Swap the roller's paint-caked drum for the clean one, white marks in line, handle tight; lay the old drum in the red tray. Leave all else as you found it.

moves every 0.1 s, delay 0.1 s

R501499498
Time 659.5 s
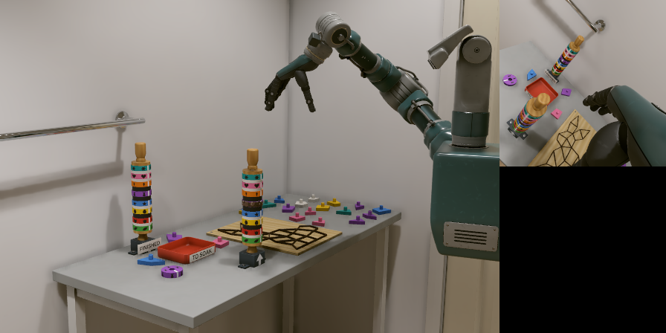C510 R525535654500600499407500537096t515488623i521606624m504606625r487607622l472604602e605528689

hold
Ri501500500r500489501l500498501
Ri502500500m501500500r500458494l502476507
R500500499m502500500r502436467l506446496
Rm502500500r503447447l507438468
Ri501500500r502475452l504460454
Rl502486464
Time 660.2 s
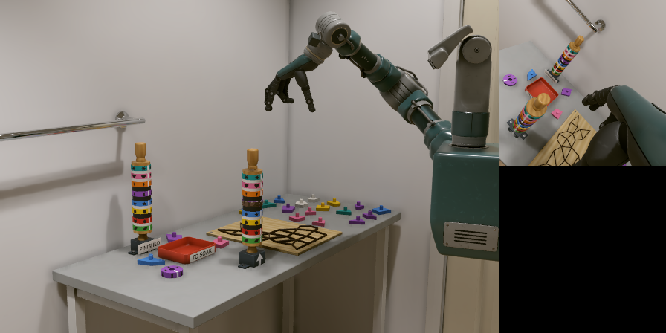C510 R525535654500600499407500537096t515488623i523606624m506606625r490540575l478539578e605528689

Rr500500493
Rr500500498l501500497
R501498498l501500498
R501494498r500500499l501500498e501496501
R501489498e501490501
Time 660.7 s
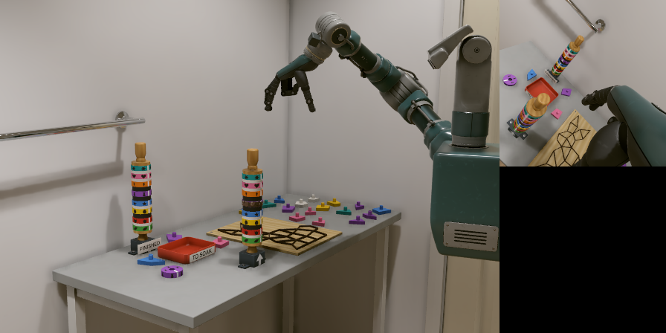C510 R525534654500600499407500537096t515488623i524605624m506606625r490540567l479538562e605527689

R501484498l500500498e501485501
R501480498e501482501
R500476499e500479500
R500474499l500501499e499478499
R501476498e500480500
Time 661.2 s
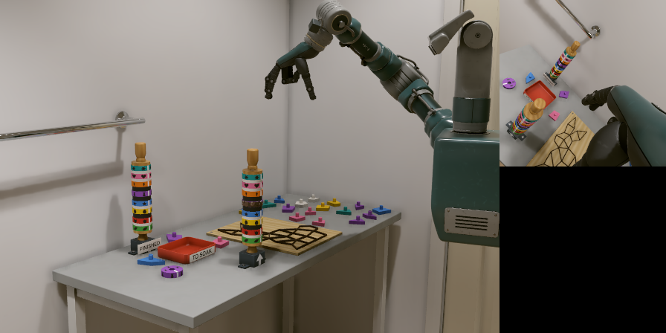C510 R525524654500600499407500537096t515488623i524605624m506606625r490540566l479538561e605516689

R501478498e500481501
R501478499e501480501
R501479499e501480501
R501479498e501480501
R501478498e500480501
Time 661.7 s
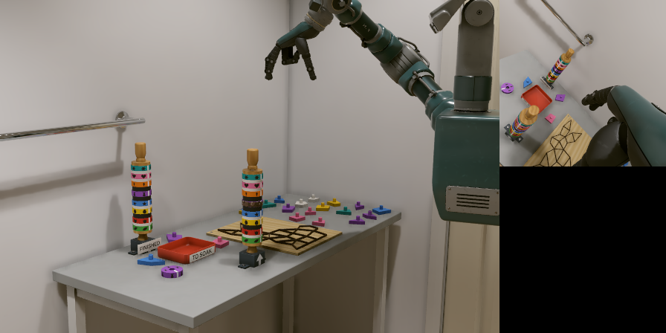C510 R525512654500600499407500537096t515488623i524605624m506606625r490540566l478539560e605505689

R500478498e501480501
R500478498e501480500
R501481498e501482501
R501480498e501482501
R501480499e501482501
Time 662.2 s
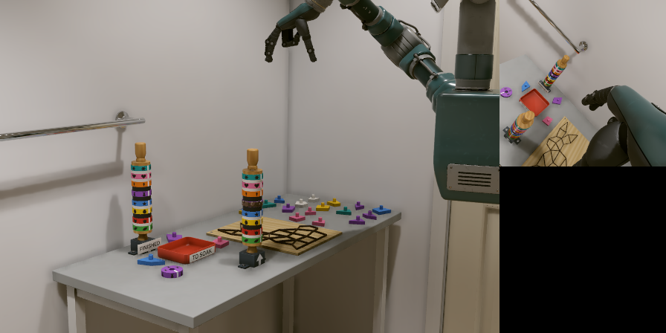C510 R525502654500600499407500537096t515488623i524605624m506606625r490540566l478539560e605494689

R501480499e500482501
R501480498e500482501
R500480498e500481501
R500480498e501480501
R501478498e501480501
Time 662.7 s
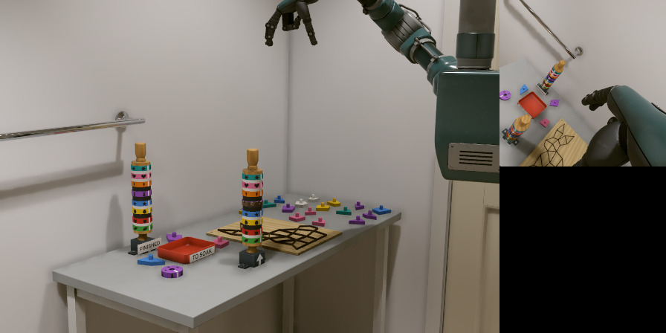C510 R525491654500600499407500537096t515488623i524605624m506606625r490540566l478539560e605483689

R501478498e501481501
R501480498e501481501
R501480498e501481501
R501481498e501482502
R501485498e502484503
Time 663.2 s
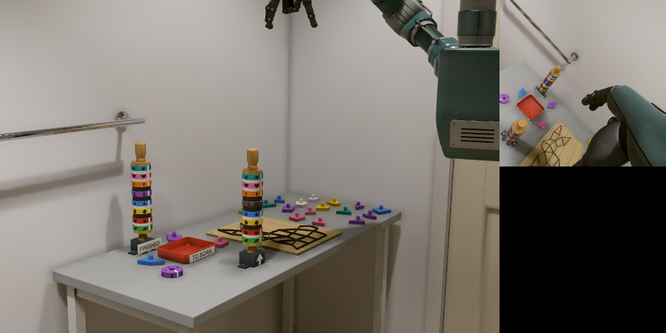C510 R525479654500600499407500537096t515488623i524605624m506606625r490540566l478539560e605473689

R501491499e502490503
hold
R500499498
hold
hold
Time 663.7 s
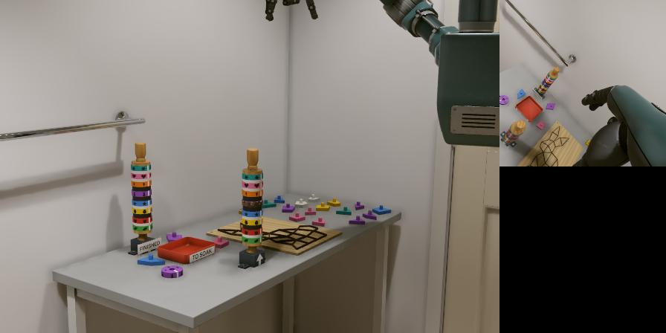C510 R525477654500600499407500537096t515488623i524605624m506606625r490540566l478539560e605470689

hold
hold
B501505496
B503513490
B506523482
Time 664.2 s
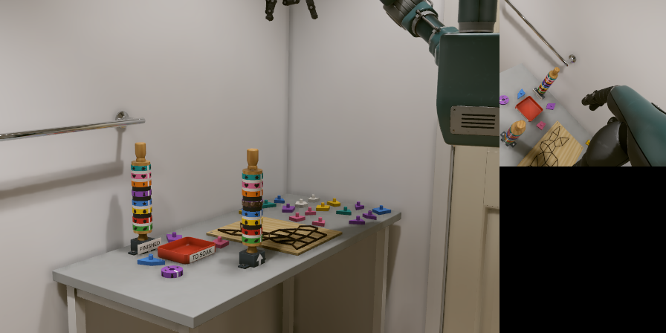C510 R525477654500600499408500539096t515488623i524605624m506606625r490540566l478539560e605470688

B509533475
B511542468
B513549462
B515554457
B517559453
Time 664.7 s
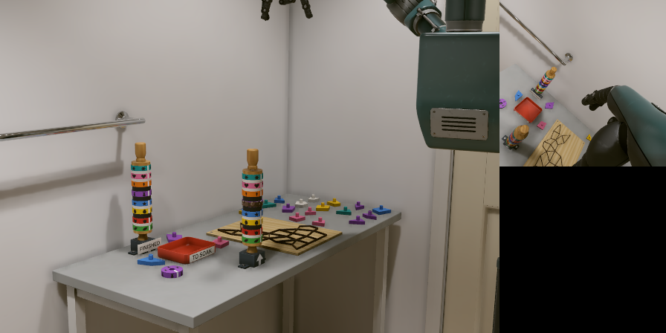C510 R521477646500600499413500549096t515488623i524605624m506606625r490540566l478539560e605470671

B518563450
B519566448
B519568447
B519568447
B519566448
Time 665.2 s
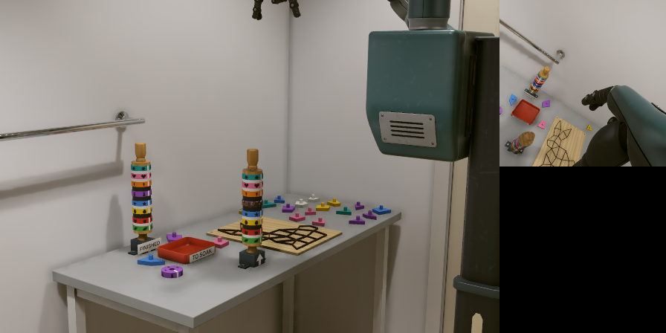C510 R513477638500600499424500565096t515488623i524605624m506606625r490540566l478539560e600470646

B518563450
B517558453
B515553458
B513547463
B510540469
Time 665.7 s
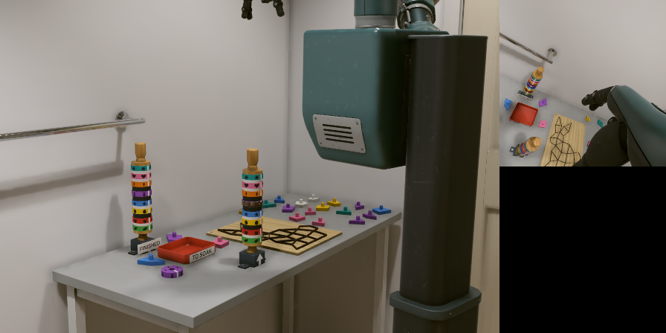C510 R505477632500600499436500577096t515488623i524605624m506606625r490540566l478539560e593470625

B508531475
B506522483
B503512490
hold
hold
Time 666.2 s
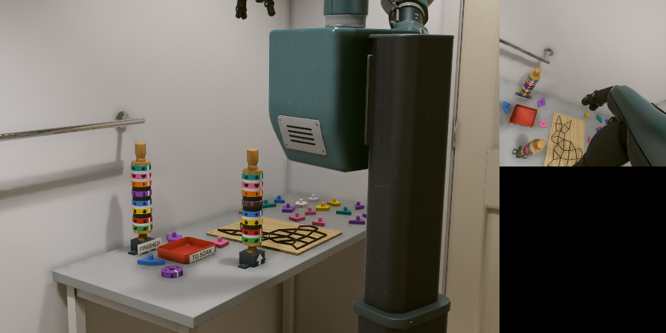C510 R503477630500600499440500580096t515488623i524605624m506606625r490540566l478539560e590470618

hold
hold
hold
hold
hold
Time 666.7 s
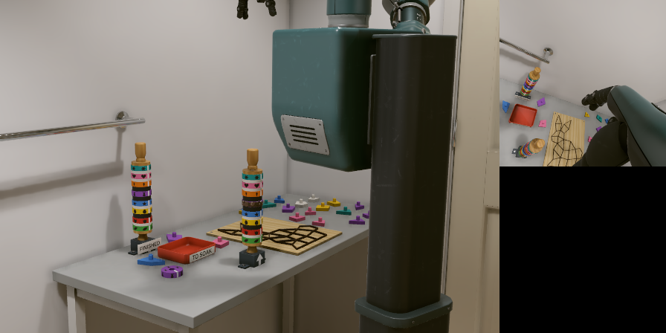C510 R503477630500600499440500580096t515488623i524605624m506606625r490540566l478539560e589470619

hold
hold
R499500497
R496501496498500501500
R494502493496501503500
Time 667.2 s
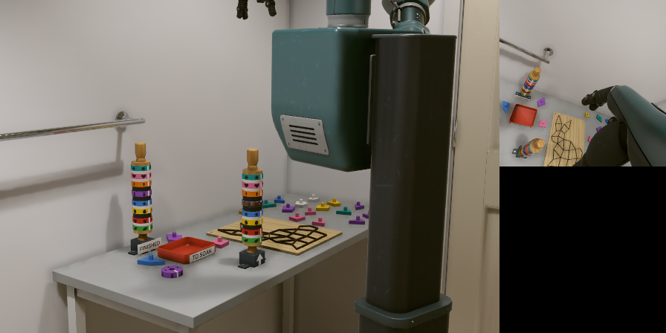C510 R502478629499600497440501580096t515488623i524605624m506606625r490540566l478539560e589470619

R491504491494501506500
R489505488491502508500e503503501
R486506485488503509500e504502500
R483506482485503510500e503503501
R481506479482504511500e502506502
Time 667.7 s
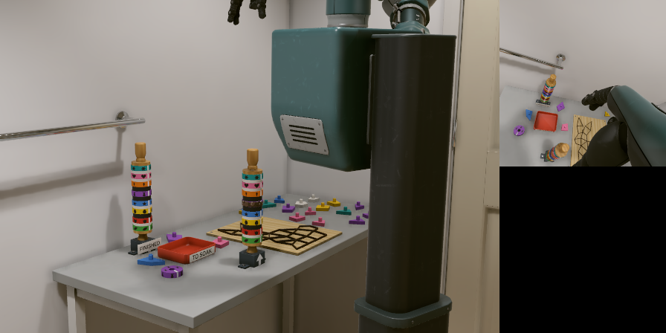C510 R494481622483596477443510582096t515488623i524605624m506606625r490540566l478539560e590471619

R480505476478506513500e503507503
R479504473474508514500e504508503
R479501471471509514500e504508503
R479497471467510513500e503509503
R479494471463512512500e503509503
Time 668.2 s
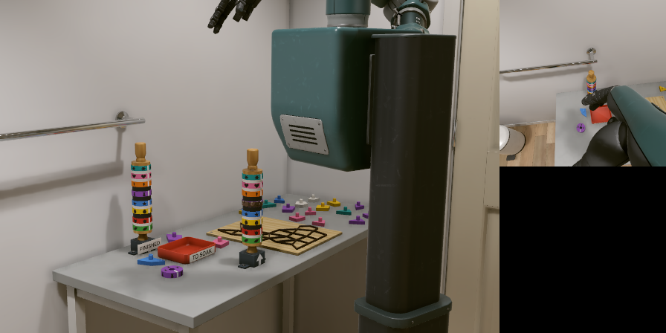C510 R483480608459570442450536579096t515488623i524605624m506606625r490540566l478539560e591474621

R479491472458514511500e504510503
R480486475454515509500e505510503
R482482481450516507500e504510503
R484480487447517505500e505511503
R485478494444518503500e505512503
